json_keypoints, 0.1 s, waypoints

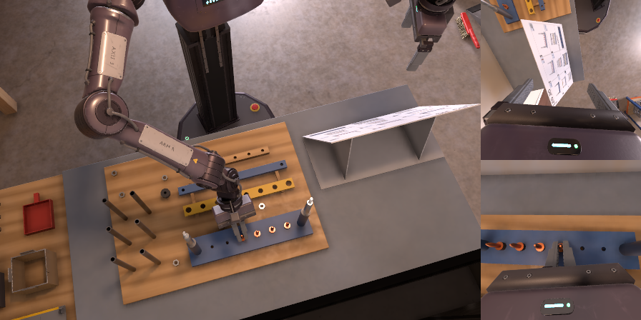R 593 -204 57, 57 -6 -82, -10 -100 0, 8. L 464 299 475, 0 0 -100, -86 50 0, 110. Base. Camera 831 -284 1216, -36 15 -92, 45 89 -3
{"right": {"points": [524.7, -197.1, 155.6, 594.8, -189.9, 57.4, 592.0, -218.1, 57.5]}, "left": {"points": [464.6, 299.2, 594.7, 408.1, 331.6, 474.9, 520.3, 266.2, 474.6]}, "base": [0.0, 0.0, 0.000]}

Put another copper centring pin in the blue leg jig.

{"right": {"points": [525.7, -197.6, 155.0, 595.8, -185.2, 56.5, 592.2, -223.4, 56.6]}, "left": {"points": [465.1, 299.3, 594.5, 408.5, 331.8, 474.7, 520.8, 266.3, 474.4]}, "base": [-0.4, 0.3, 0.000]}
